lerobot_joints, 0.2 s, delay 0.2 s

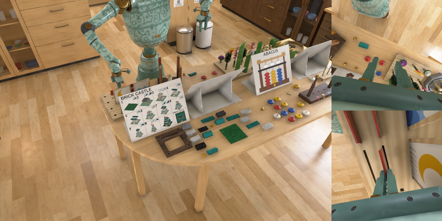R joints 50 77 -87 94 91 -59 136, 330 -488 89, 1 0 -100, 99 -15 1, 4. L joints 75 63 -71 123 125 -120 99, 376 277 330, 0 0 -100, 1 100 0, 40. Torso joints 429. Base. Camera 1681 -1052 1209, -59 42 -69, 60 80 -2
{"right_j1.pos": 49.7, "right_j2.pos": 77.3, "right_j3.pos": -87.2, "right_j4.pos": 93.6, "right_j5.pos": 91.3, "right_j6.pos": -59.3, "right_j7.pos": 135.9, "right_grip.pos": 4, "left_j1.pos": 75.1, "left_j2.pos": 62.9, "left_j3.pos": -70.7, "left_j4.pos": 123.4, "left_j5.pos": 125.5, "left_j6.pos": -119.7, "left_j7.pos": 98.9, "left_grip.pos": 37, "t1.pos": 429.1, "forward.pos": 0.0, "left.pos": 0.0, "turn_left.pos": 0.0}

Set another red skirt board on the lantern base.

{"right_j1.pos": 56.3, "right_j2.pos": 87.2, "right_j3.pos": -81.2, "right_j4.pos": 105.6, "right_j5.pos": 100.6, "right_j6.pos": -74.2, "right_j7.pos": 132.8, "right_grip.pos": 0, "left_j1.pos": 75.1, "left_j2.pos": 63.0, "left_j3.pos": -70.7, "left_j4.pos": 123.4, "left_j5.pos": 125.5, "left_j6.pos": -119.7, "left_j7.pos": 98.9, "left_grip.pos": 37, "t1.pos": 429.1, "forward.pos": 0.0, "left.pos": 0.2, "turn_left.pos": 0.0}
